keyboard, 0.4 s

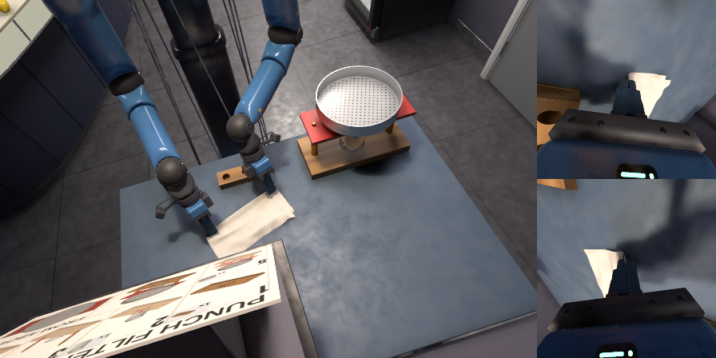R -286 866 378, 24 91 -34, -53 42 74, 2. L -111 863 503, 24 91 -34, 52 -42 -74, 2. Base. Camera 886, -11 84 53, 99 13 0

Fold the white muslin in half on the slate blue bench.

R> z23 L> f1 z23
